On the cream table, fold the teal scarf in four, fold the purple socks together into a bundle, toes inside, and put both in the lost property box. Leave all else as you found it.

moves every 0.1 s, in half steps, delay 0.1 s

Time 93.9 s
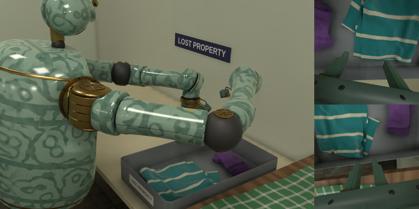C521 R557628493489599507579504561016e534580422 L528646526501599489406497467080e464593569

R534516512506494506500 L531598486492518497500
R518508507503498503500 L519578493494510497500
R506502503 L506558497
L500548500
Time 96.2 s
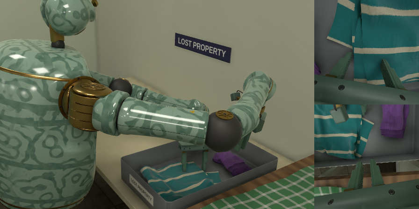C521 R563631496484598510577506564016e535583428 L532670524501599484402497479064e464605554

L477504494499500501490
L473506495499500504490
L473506495499500504490
L473506495500500503490
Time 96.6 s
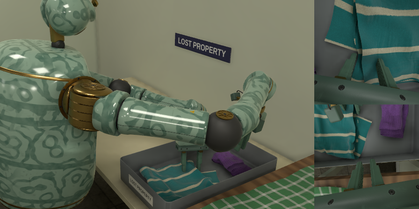C521 R563631496484598510577506564016e535583428 L529670523499599484402496479044e462607558

L473506495500500503490
L480506497500500503490
L492506500500500503490
L496506501499500501490
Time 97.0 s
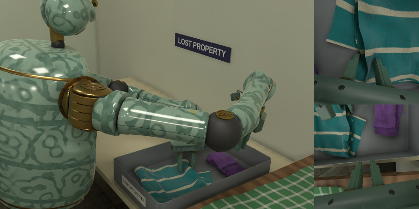C521 R563631496484598510577506564016e535583428 L524670522498599484402495479024e460609562

L497506500499500501490
L497506503500500500492
L499506501500500500493
L499506501501500501495
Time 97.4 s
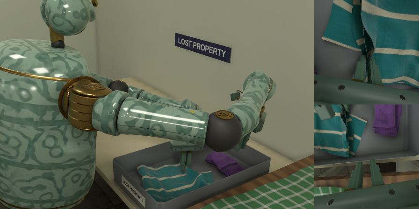C521 R563631496484598510577505564016e535583428 L524670521498599483402494480006e460609562

hold
hold
hold
hold
L497484497504498487500e494498531
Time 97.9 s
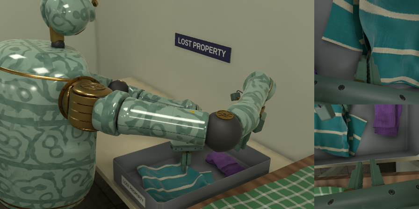C521 R563631496484598510577506564016e535583428 L524670521497599483402494480003e461609562

L495458491509496475500
L486430477511496465500
L478420463513494462500
L475434457513496468500
